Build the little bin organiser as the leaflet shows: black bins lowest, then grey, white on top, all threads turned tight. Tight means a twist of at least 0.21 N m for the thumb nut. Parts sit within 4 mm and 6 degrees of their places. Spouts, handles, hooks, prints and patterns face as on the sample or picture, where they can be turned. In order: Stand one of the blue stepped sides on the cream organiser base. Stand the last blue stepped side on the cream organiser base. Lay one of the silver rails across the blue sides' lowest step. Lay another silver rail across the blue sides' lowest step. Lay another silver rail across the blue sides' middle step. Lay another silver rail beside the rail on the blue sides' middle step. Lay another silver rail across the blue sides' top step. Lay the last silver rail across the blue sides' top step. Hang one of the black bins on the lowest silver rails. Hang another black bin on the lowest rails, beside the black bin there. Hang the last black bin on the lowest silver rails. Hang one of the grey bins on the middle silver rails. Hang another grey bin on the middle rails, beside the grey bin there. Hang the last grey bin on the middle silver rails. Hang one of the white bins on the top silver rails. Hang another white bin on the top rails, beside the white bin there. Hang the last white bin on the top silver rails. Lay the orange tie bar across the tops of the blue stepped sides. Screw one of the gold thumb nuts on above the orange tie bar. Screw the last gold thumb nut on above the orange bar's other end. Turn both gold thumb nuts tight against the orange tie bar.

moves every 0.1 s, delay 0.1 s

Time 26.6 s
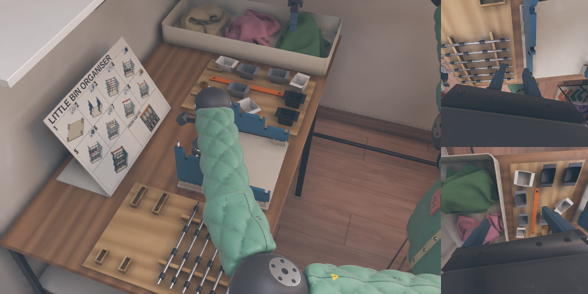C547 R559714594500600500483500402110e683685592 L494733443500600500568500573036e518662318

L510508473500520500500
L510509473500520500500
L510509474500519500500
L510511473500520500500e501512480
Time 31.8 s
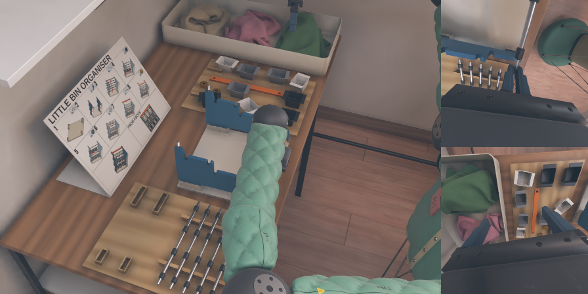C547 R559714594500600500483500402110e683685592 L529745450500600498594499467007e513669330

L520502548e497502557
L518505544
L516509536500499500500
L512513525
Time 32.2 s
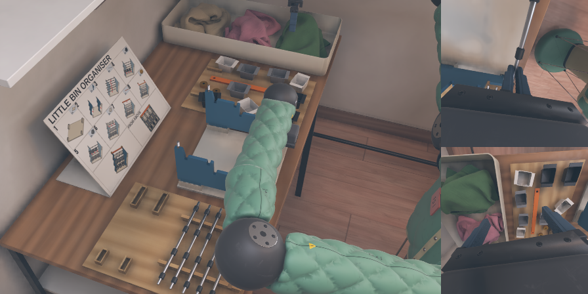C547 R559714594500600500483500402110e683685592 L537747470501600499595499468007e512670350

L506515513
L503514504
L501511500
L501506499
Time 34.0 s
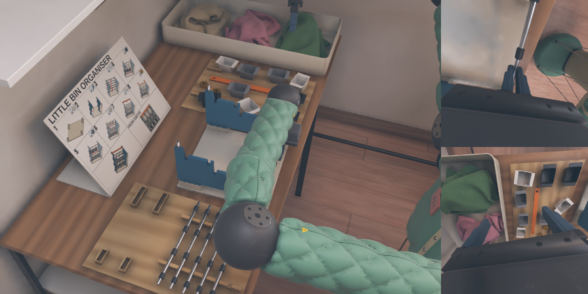C547 R559714594500600500483500402110e683685592 L539755475500600499595499469007e511674355

L501514499
L501512499501499500515
L502507499
L501501499500500500500
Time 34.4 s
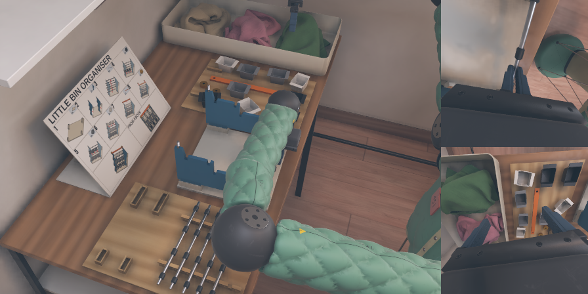C547 R559714594500600500483500402110e683685592 L539761476500600500595500470019e510677356

hold
hold
hold
L501488499e502495503
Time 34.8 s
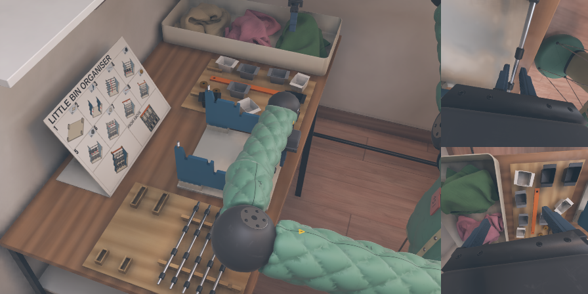C547 R559714594500600500483500402110e683685592 L539761476500600500595500469022e510677356

L499478495
L492473481
L484477465
L477483454500501500500
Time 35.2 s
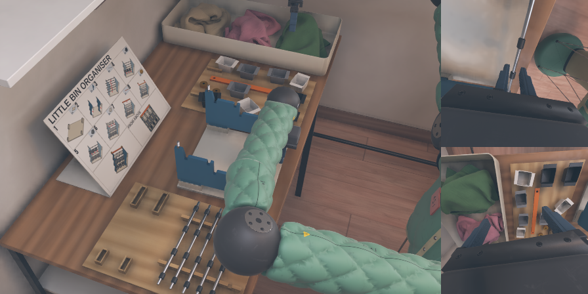C547 R559714594500600500483500402110e683685592 L536752469500600500595500469022e511672347

L474490448e500502449
L475496448500501500500e501505448
L475497449500501500500e503507450
L474499448500501500500e505508449
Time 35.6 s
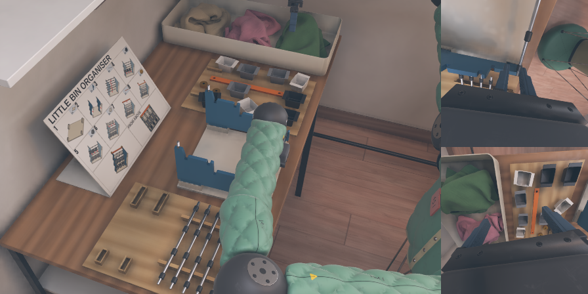C547 R559714594500600500483500402110e683685592 L525750448500600500595500468022e513673323

L474501447
L475503448500501500500
L475505449
L474507448e511513455
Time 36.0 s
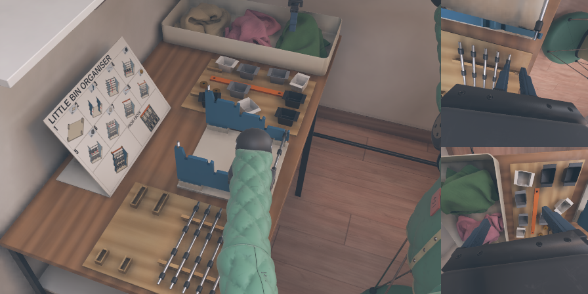C547 R559714594500600500483500402110e683685592 L514751426500600501594500466022e517677300

L476509451500501500500e512512460
L477512453e512514463
L480515458
L486516471
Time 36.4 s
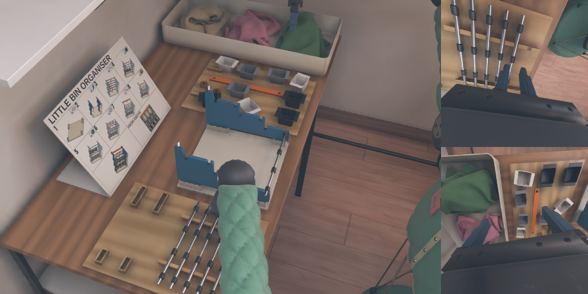C547 R559714594500600500483500402110e683685592 L505757407500600501594500466022e523682282

L492517482
L497515493
L500513498
L501507499
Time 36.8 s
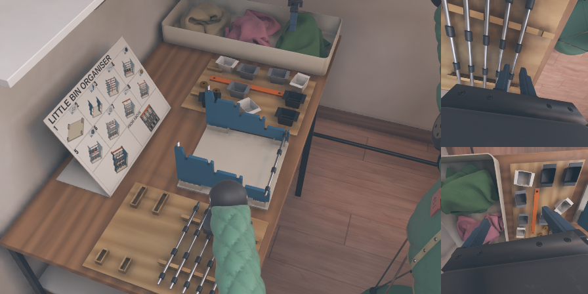C547 R559714594500600500483500402110e683685593 L502764402500600501594500466022e524687279

L501502499500501501500
L501499498
L501498499500500500500
hold
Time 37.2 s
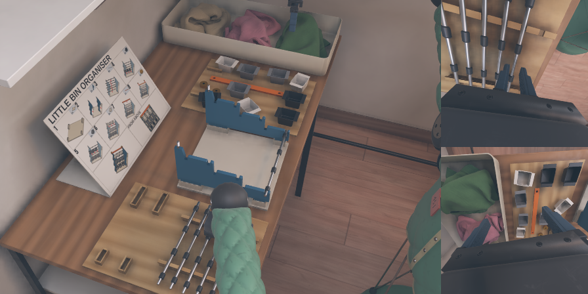C547 R559714594500600500483500402110e683685592 L502764402500600501594500465022e524687279

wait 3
L501499499
hold
hold
L501508499
L500516499e495507507
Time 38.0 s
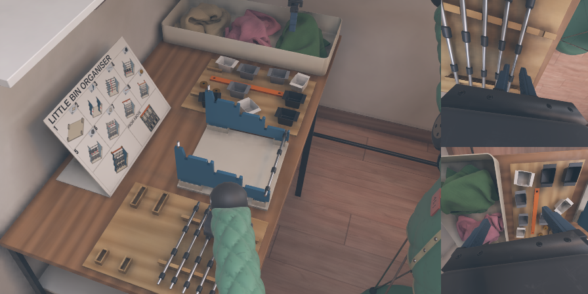C547 R559714594500600500483500402110e683685592 L502765402500600501594500465022e523688279

L500519498
L500514499
L501508499
L501502499
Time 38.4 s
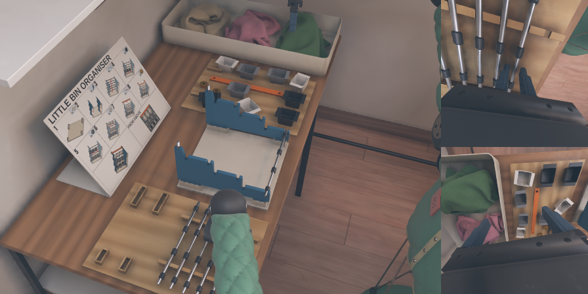C547 R559714594500600500483500402110e683685592 L502772402500600500594500465022e522690280

hold
L501498499500501500478
hold
hold
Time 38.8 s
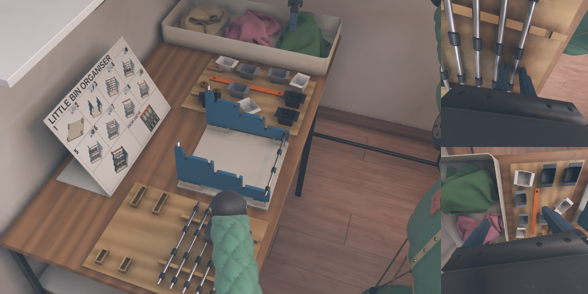C547 R559714594500600500483500402110e683685592 L502772402500600500593500464009e522690280

hold
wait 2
L501490500
L502479503
L505469513500499500500
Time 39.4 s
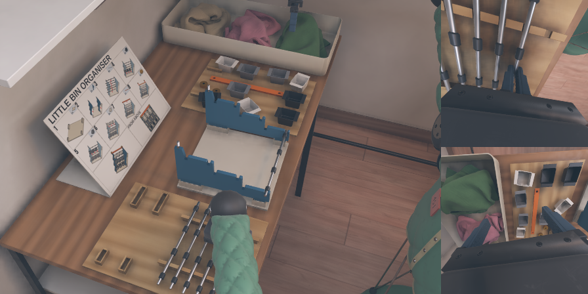C547 R559714594500600500483500402110e683685592 L502770402500600500593500464007e523689280

L509465525e492481526
L511464534e489479536
L513464539e488480541
L513468541500499500500e488482542
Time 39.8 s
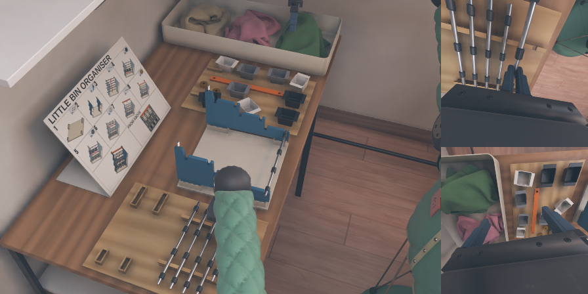C547 R559714594500600500483500402110e683685592 L506756414500600500594500465007e519680292

L514470541e489484545
L515471544e490484547
L515473544e492484547
L515474547501499500500
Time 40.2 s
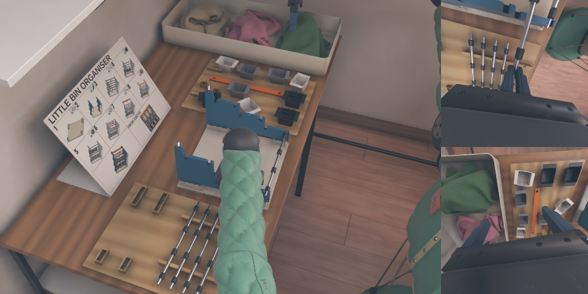C547 R559714594500600500483500402110e683685592 L511744432500600500594500466007e516672309

L515477547
L515481547
L516484549e496491555
L516490550500499500500e497494557
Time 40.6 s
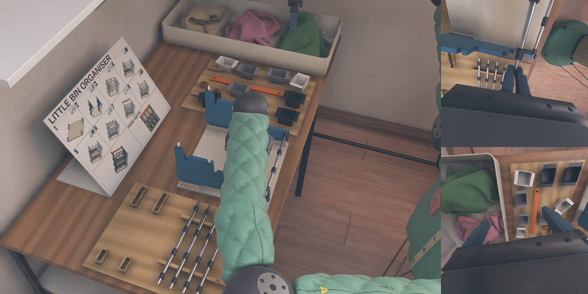C547 R559714594500600500483500402110e683685592 L517736453500600500594500467007e514667329

L516496550e498498557
L516509547e497506554
L514521541e497512549
L509531529501499501500
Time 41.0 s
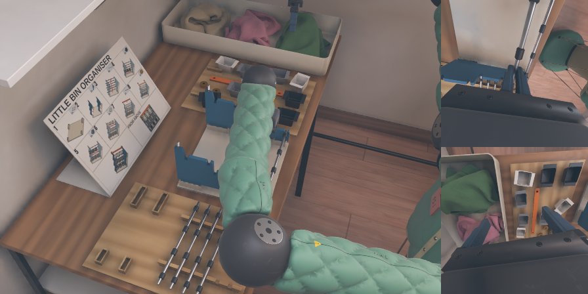C547 R559714594500600500483500402110e683685592 L523737473501600499595499468007e513666350

L506535518
L503531507501500500500
L502524501
L502517499
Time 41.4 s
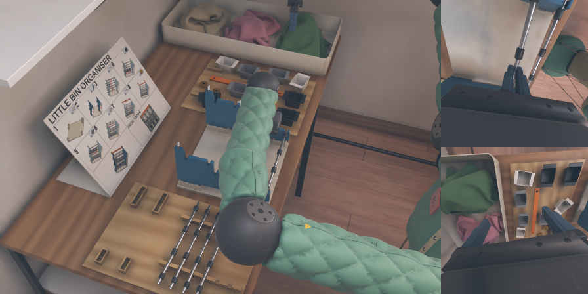C547 R559714594500600500483500402110e683684592 L525751481500600500595500468007e511673356

L501512499
hold
L501501499
hold
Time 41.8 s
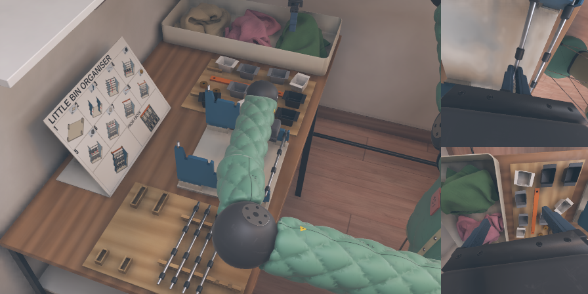C547 R559714594500600500483500402110e683685592 L525755481500600500595500468007e511675357

hold
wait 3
L497504499
L495510499500499500500
L496513499
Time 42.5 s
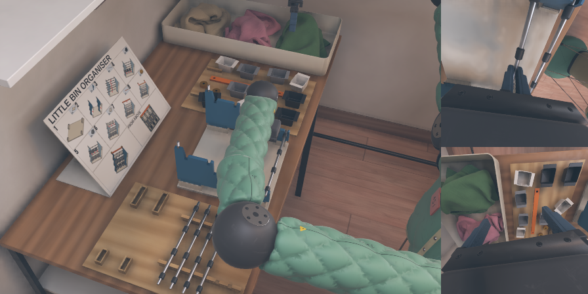C547 R559714594500600500483500402110e683685592 L524757481500600500595500468007e510677357

L499511499500500500515
L500506499
L501501499
hold
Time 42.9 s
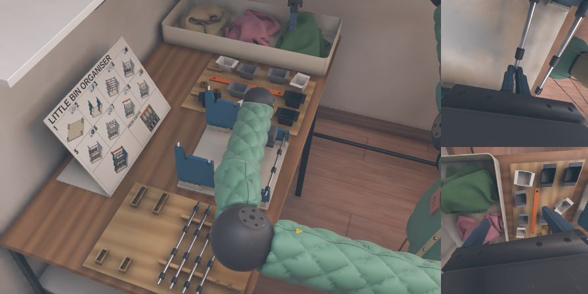C547 R559714594500600500483500402110e683685592 L523761481500600500595500469022e510679357

hold
hold
L501489499
L500478497e503491501
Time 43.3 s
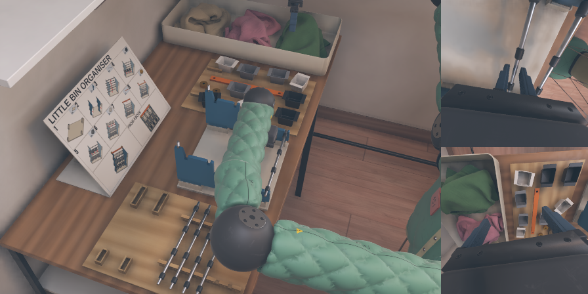C547 R559714594500600500483500402110e683685592 L524760481500600500595500469022e510678357

L497467489e504485492
L493463479
L488469466
L483478456500501500500
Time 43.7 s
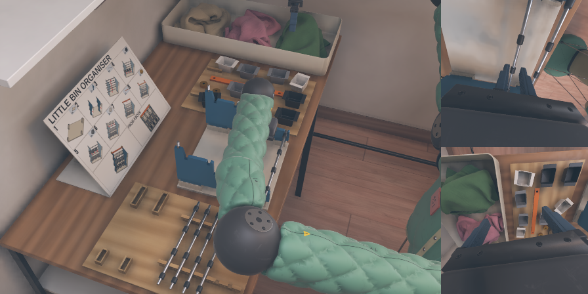C547 R559714594500600500483500402110e683685592 L521747473500600500595500469022e512671348

L481488449
L481494449500501500500e501502455
L481498450e502504456
L481501450e503507457
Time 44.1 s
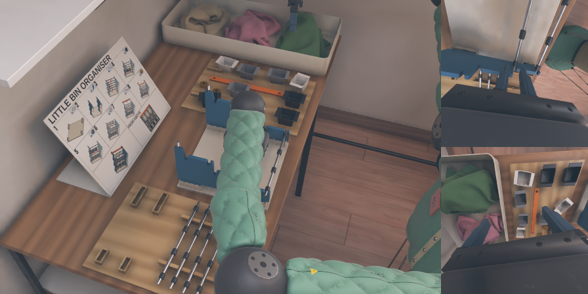C547 R559714594500600500483500402110e683685592 L512744452500600501595500468022e513671326

L482505450500501500500e504510457
L481507450
L481509449
L481512449499501500500
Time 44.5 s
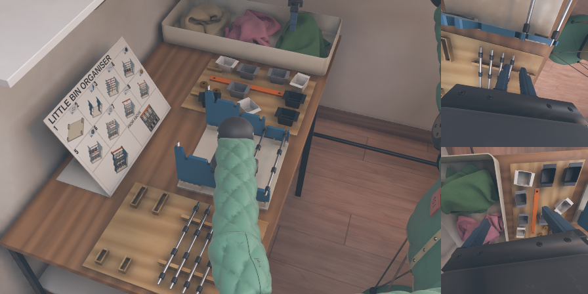C547 R559714594500600500483500402110e683685592 L504747432500600501594500467022e516675306

L481514450e508514461
L482516453e509514464
L484518457e508516468
L488520465500501500500e506516476
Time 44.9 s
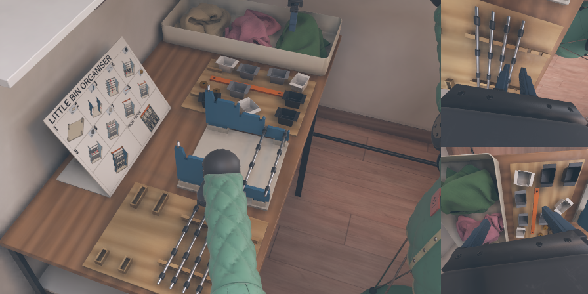C547 R559714594500600500483500402110e683685592 L497755412500600500594500466022e520681289

L492519476
L495518486
L498515494
L500512498
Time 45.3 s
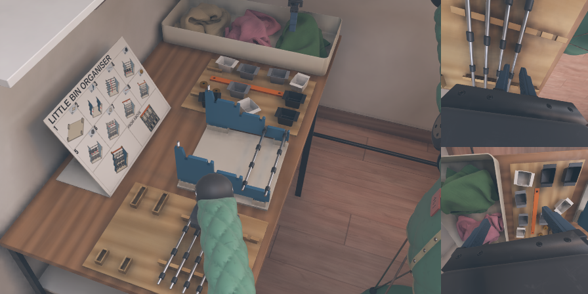C547 R559714594500600500483500402110e683685592 L494763405500600500594500465022e522685283

L501506499
hold
hold
hold
L501507499
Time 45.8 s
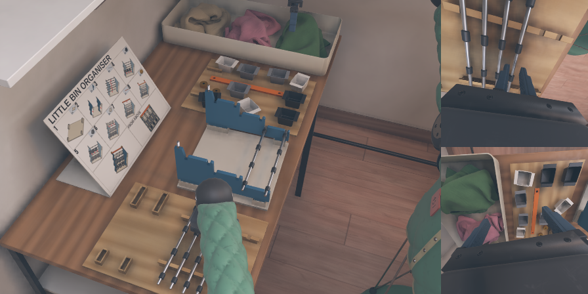C547 R559714594500600500483500402110e683685592 L494764405500600500594500465022e521686283

L501516499
L501518499
L500515499
L500507499
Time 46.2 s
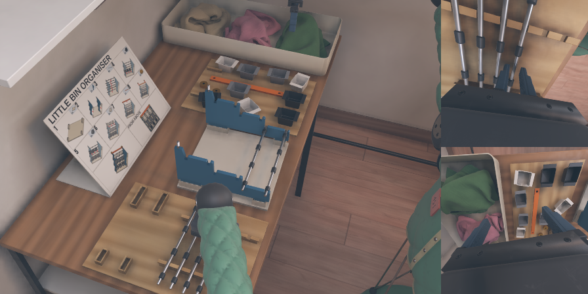C547 R559714594500600500483500402110e683685592 L494770405500600500594500465022e520690284

L501502499
hold
L501499499500500501478
hold
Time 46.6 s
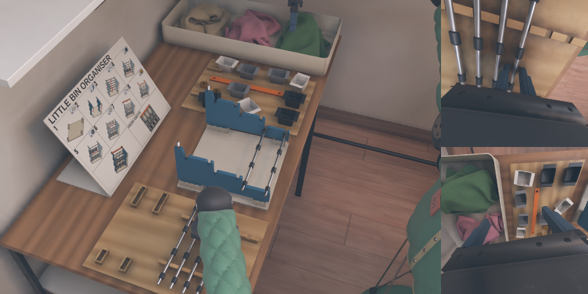C547 R559714594500600500483500402110e683685592 L494772405500600500594500465022e520690284

hold
hold
hold
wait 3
L501488499
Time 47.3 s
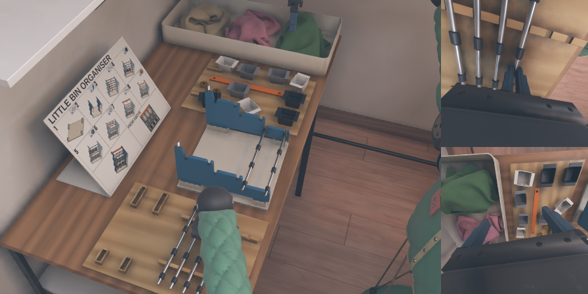C547 R559714594500600500483500402110e683685592 L494772405499600500594501465007e520690284

L501476500e501488504
L503461505e501481508
L505451511e500478513
L508448521e497476521
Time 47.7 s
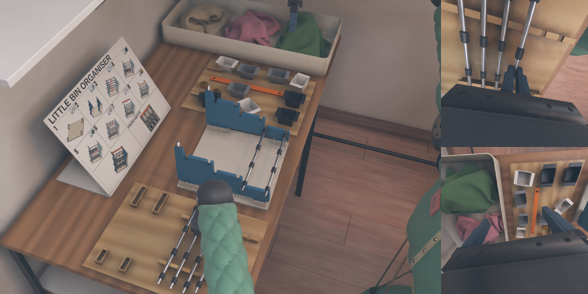C547 R559714594500600500483500402110e683685592 L495761407499600500594501465007e522683285

L510454529e494477528
L514459538
L516466544500499500500
L517474548
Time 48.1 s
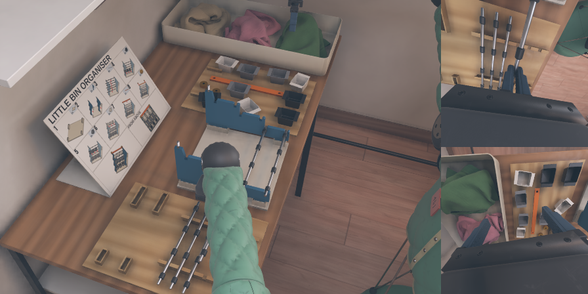C547 R559714594500600500483500402110e683685592 L499743420499600500594501465007e519673298

L518479551500499500500e489486553
L518485551e491487554
L520489553501499500500e491491557
L520494554e492495558
